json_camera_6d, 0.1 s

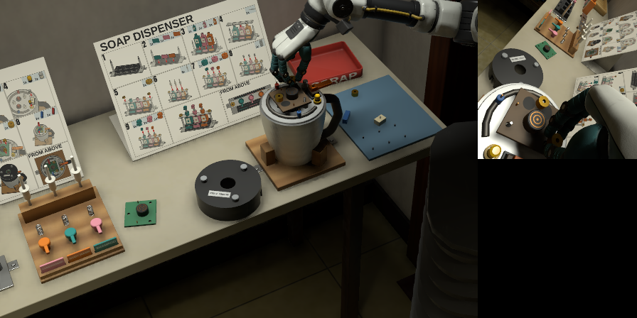R 123 -183 1801, 8 71 70, -94 29 -18, 7, tips 14 36 124, 24 55 125, 5 61 126, -10 43 56, -22 42 50. Base. Camera 2150, -7 -71 -70
{"arm": {"position": [0.123, -0.183, 1.801], "rotation": [0.332, 0.641, -0.692, -0.940, 0.289, -0.184], "gripper": 0.007, "thumb": [0.014, 0.036, 0.124], "index": [0.024, 0.055, 0.125], "middle": [0.005, 0.061, 0.126], "ring": [-0.010, 0.043, 0.056], "little": [-0.022, 0.042, 0.050]}, "base": [0.000, 0.000, 0.000]}

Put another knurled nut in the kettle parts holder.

{"arm": {"position": [0.123, -0.188, 1.796], "rotation": [0.332, 0.640, -0.693, -0.940, 0.289, -0.184], "gripper": 0.000, "thumb": [0.015, 0.050, 0.119], "index": [0.023, 0.050, 0.123], "middle": [0.005, 0.052, 0.121], "ring": [-0.010, 0.043, 0.055], "little": [-0.021, 0.042, 0.051]}, "base": [0.000, 0.000, 0.000]}
